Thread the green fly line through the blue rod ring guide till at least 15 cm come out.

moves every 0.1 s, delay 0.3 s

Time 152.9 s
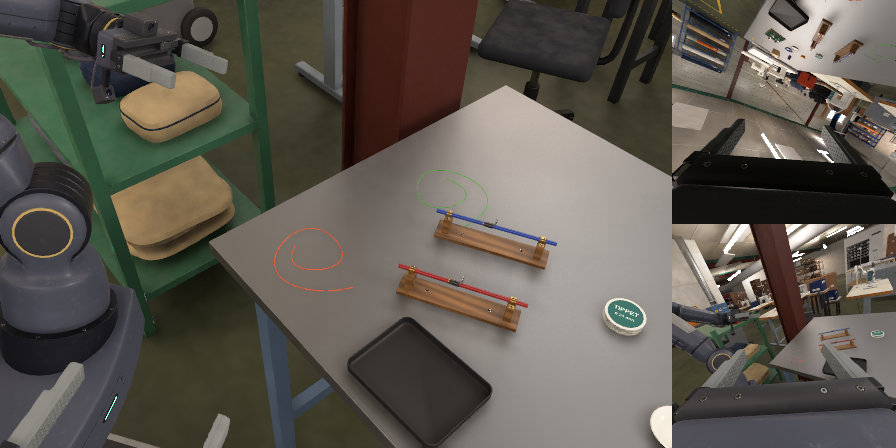C545 R465607314525509597595520474110e386561272 L455612438588510454541534585110e367566409

hold
L503501500502501500500
L509504500505503500493
L516509500508506501500
L522512500511509502488
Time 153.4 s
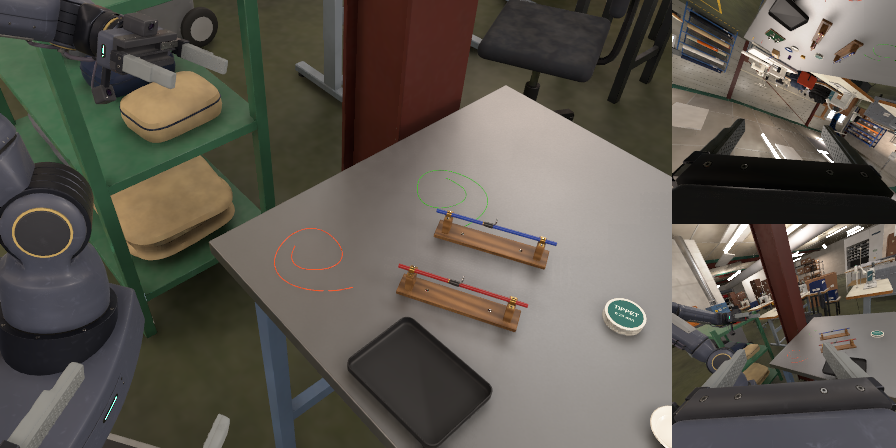C545 R465607314525509597595520474110e386561272 L455612438588510454541534585110e367566409

L527514501514510502500
R499499500 L529515501515511501496
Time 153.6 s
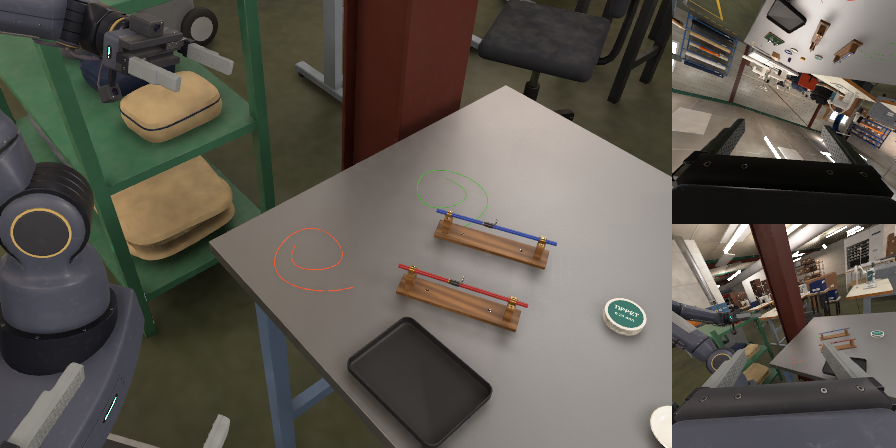C545 R465607314525509597595520474110e386561272 L458613438587512452543530585106e368566410

L529515501515511501500
L529515501515511501494
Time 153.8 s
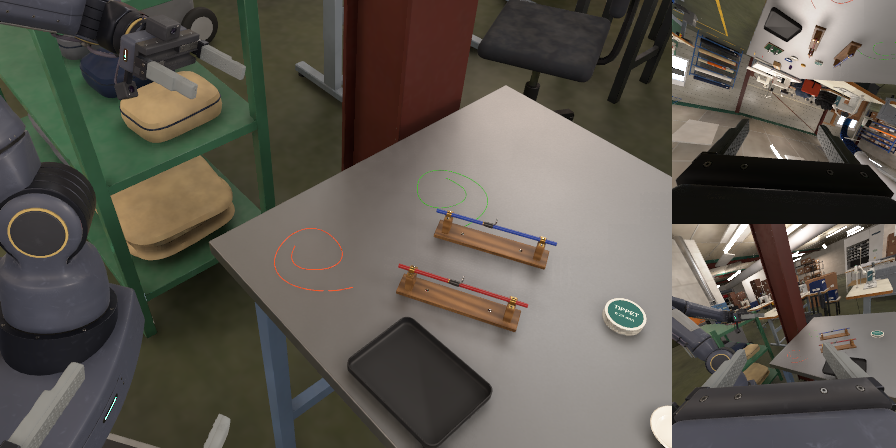C545 R465607314525509597595520474110e386561272 L463616438583518447549524584098e372565415

L530516501516511502500
L529516501516510502496
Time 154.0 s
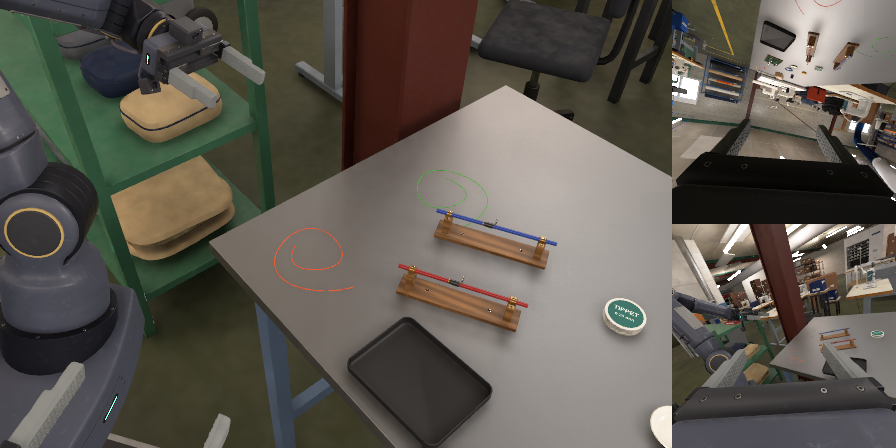C545 R465607314525509597595520474110e386561272 L469619438578524443555515582094e379563420

L529516502516511501500
L529515502515511501495
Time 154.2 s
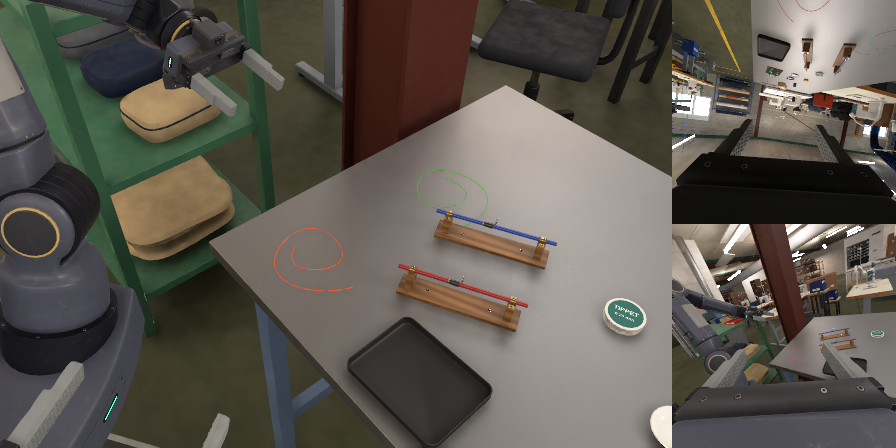C545 R465607314525509597595520474110e386561272 L476622438573531439562507578088e387562424

L529515502515511502500
L528515502515510502495
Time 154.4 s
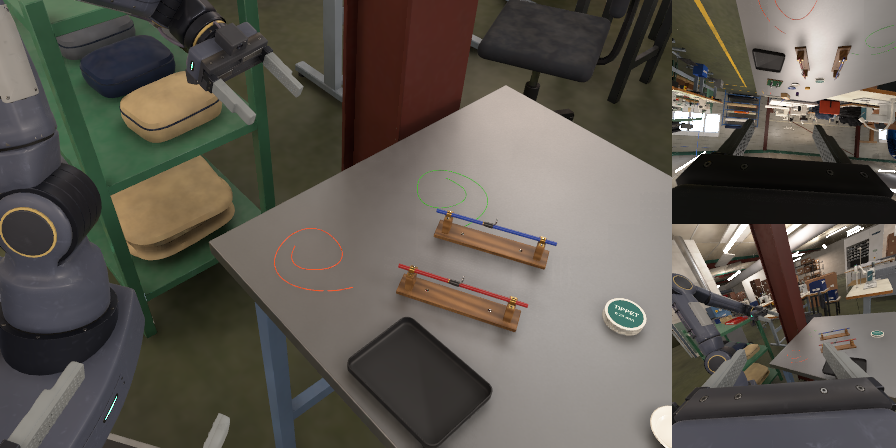C545 R465607314525509597595520474110e386561272 L482626439568540438568499573084e395561426

L528515503515510501500
L528515503515511501495
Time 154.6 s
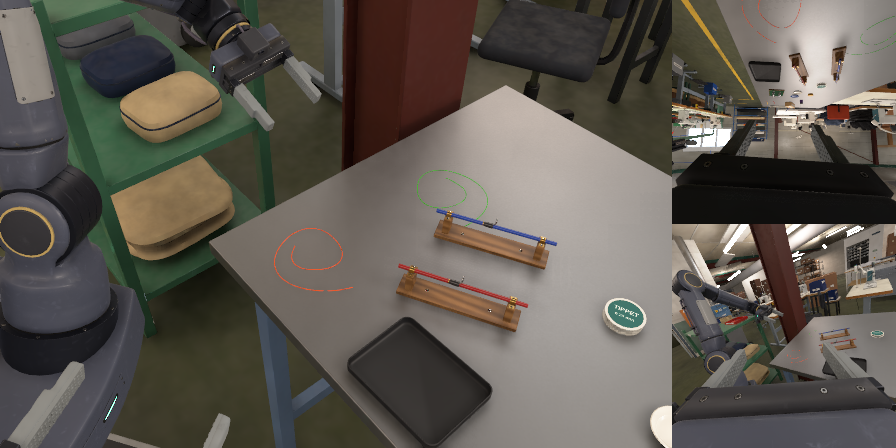C545 R465607314525509597595520474110e386561272 L488629439562547437574492567079e405560427

L529515503515511501500
L529515503515511501495
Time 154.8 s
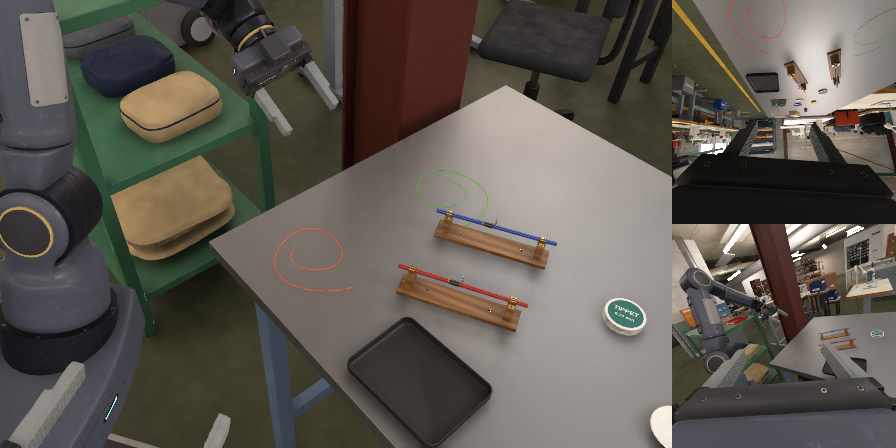C545 R465607314525509597595520474110e386561272 L494633440556555439579486560074e414560426

L528515504516511501500
L528515504516510501495
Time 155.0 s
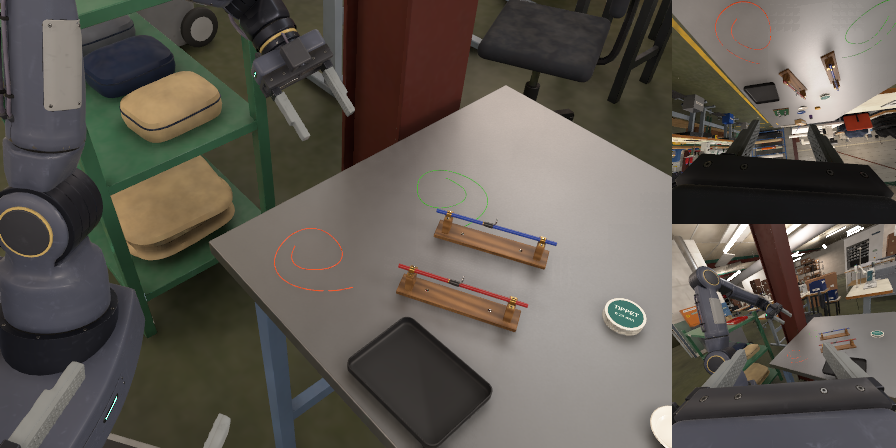C545 R465607314525509597595520474110e386561272 L501636440551562440584481551069e422561425

L528514504515510501500
L528514504515511502495
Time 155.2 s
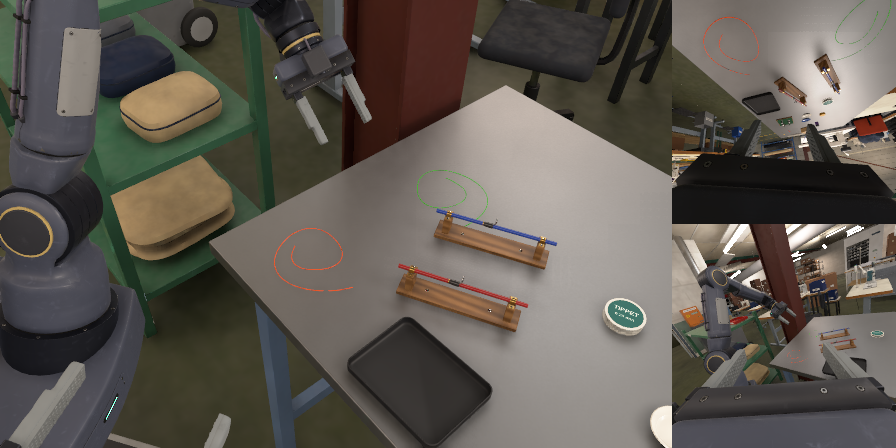C545 R466607314525509597595520474110e386561272 L507639441545569444588476541064e430563424

L528514504515511502500
L529515504516511501496
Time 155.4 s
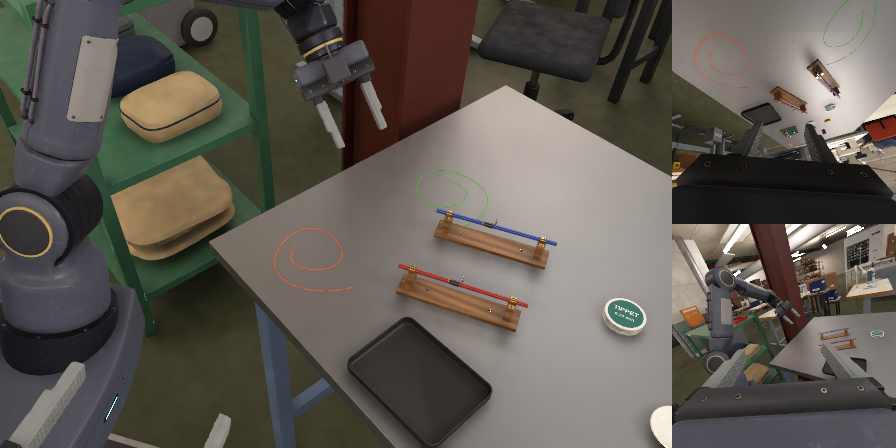C545 R465607314525509597595520474110e386561272 L513643442540576449591473532059e437565423

L529514505516511501500
L530514505516511501494
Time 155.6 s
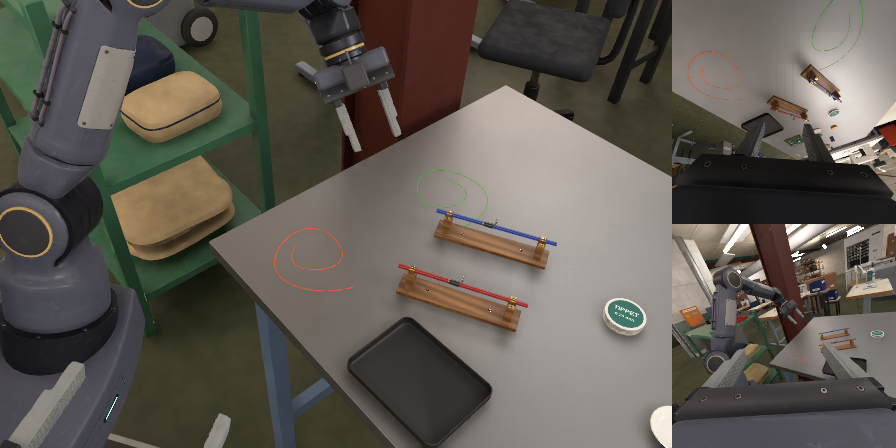C545 R465607314525509597595520474110e386561272 L519646443535582454594472521054e444567421

L529514505515510501500
L529514505515510501496
